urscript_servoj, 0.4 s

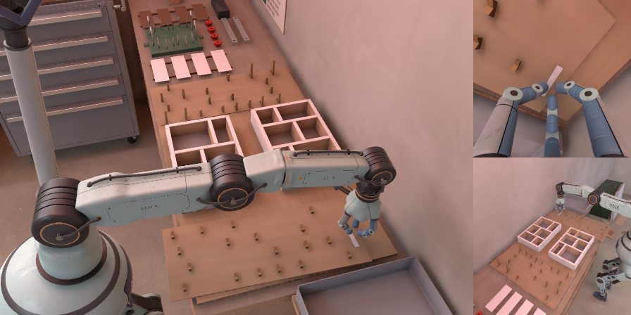R joints 6 71 19 1 83 -7, 691 -69 52, -1 1 -100, 100 2 -1, 15, tips 0 -16 147, 13 7 147, -13 8 147. Torso joints 274. Base. Camera 197 -683 1079, 17 67 -72, 97 -25 0
servoj([0.0990, 1.2434, 0.3272, 0.0190, 1.4400, -0.1207])
rq_move(229)
set_thumb([0.000, -0.016, 0.147])
set_index([0.013, 0.007, 0.147])
set_middle([-0.013, 0.008, 0.147])
set_torso([0.274])
set_base([0.000, 0.000, 0.0000])

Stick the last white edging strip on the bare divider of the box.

servoj([0.0982, 1.2325, 0.4056, 0.0178, 1.3659, -0.1207])
set_index([0.013, 0.008, 0.147])
set_middle([-0.013, 0.007, 0.146])
